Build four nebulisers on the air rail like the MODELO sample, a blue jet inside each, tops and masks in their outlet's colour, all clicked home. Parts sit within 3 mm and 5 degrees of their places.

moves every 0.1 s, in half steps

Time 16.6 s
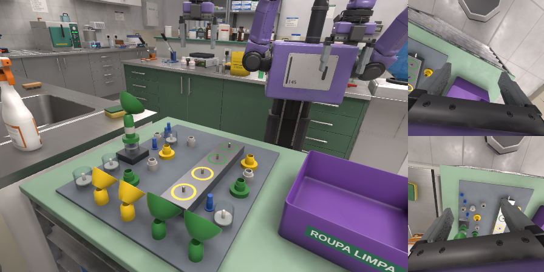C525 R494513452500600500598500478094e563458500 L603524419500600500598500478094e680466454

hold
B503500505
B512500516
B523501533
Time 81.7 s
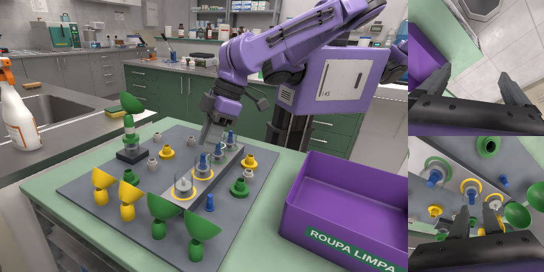C525 R502562363470595493522500402028e590483401 L647524379500600500598500520094e703466441

R507492458504540480500e465516472
R506500456502540480500
R507502454500540479500
R508502456499540479500
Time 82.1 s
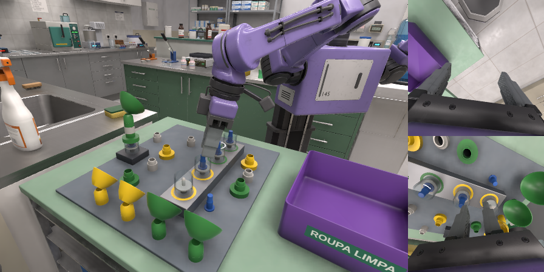C525 R503561355481598501499501400028e583485396 L647524378500600500598500520094e703466441

R509504454496540480500
R509508454496540480500
R507522454494540481500
R506542456494538481500
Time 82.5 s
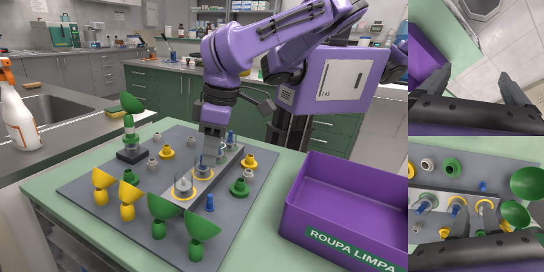C525 R504562348493600502476500403028e575486393 L647524379500600500598500520094e703466441

R505558464494530485500e464530476
R504564476497520491500e478534476
R504554489
hold
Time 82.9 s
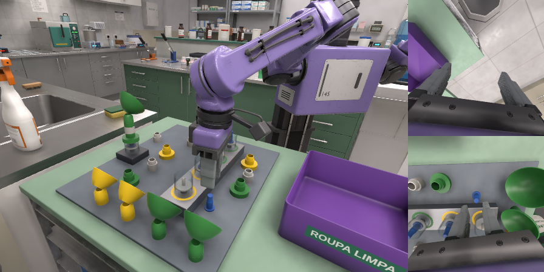C525 R505572343500600501463501407028e570491390 L647524378500600500598500520094e703466441

hold
R499502502498500499500
hold
hold
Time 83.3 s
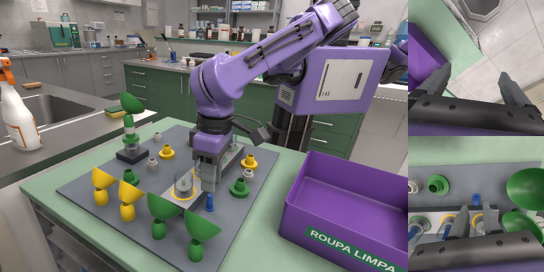C525 R505574343500600500463500407028e570491389 L647524379500600500598500520094e703466441

R501518498
R501536498
R500550500
R500550500
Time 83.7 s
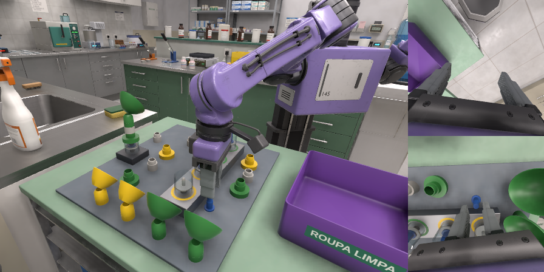C525 R505577343500600500463500407028e569493388 L647524379500600500598500520094e703466441

R500536500
hold
hold
R500500500500500500472
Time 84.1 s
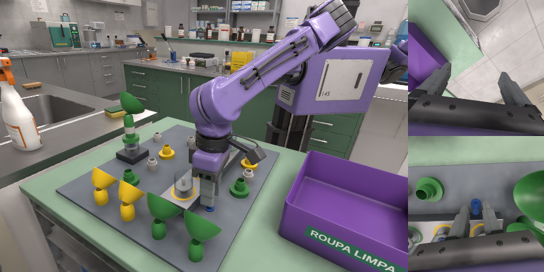C525 R505583343500600500463500407028e568495387 L647524378500600500598500520094e703466441

hold
hold
hold
R499496502
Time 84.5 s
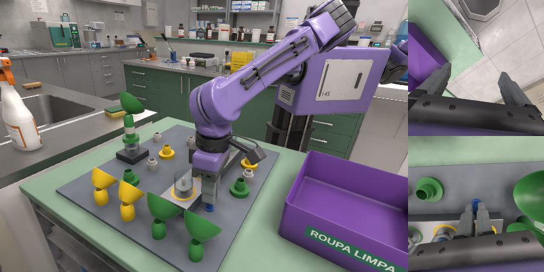C525 R505583343500600500463500407011e568495387 L647524378500600500598500520094e703466441

R499478502
R500456500
R500426500e510472516
R500408500
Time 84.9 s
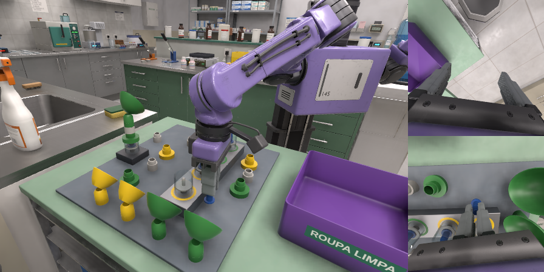C525 R505575343500600500463500407011e569492389 L647524378500600500598500520094e703466441

R491396503
R474398508
R441426519
R415460527e442494504
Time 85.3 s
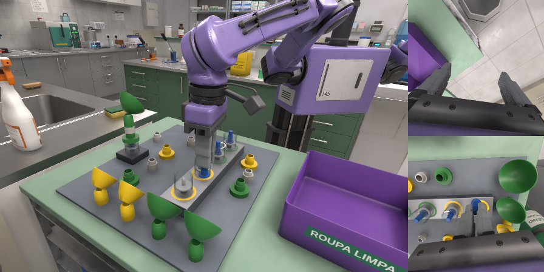C525 R500560344500600500463500407011e567486392 L647524379500600500598500520094e703466441

R420504527
R441530519
R472532508
hold
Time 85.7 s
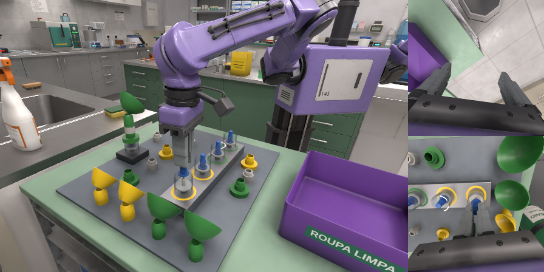C525 R490563347501600500463500407011e559488391 L647524378500600500598500520094e703466441

R500504500
hold
hold
hold
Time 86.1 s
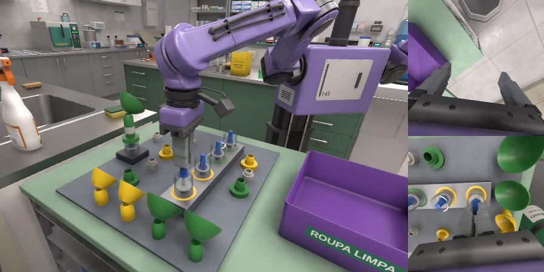C525 R490564347500600500463500407011e559488391 L647524379500600500598500520094e703466441

R500506500
R502510501
R502516501
R500518500
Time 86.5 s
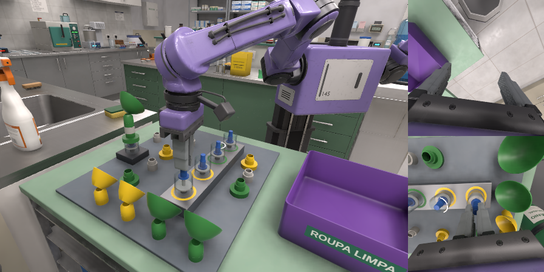C525 R490565347500600500463500407011e559489391 L647524379500600500598500520094e703466441

R500522500
R500526500
R500526500498500499500
R499522502
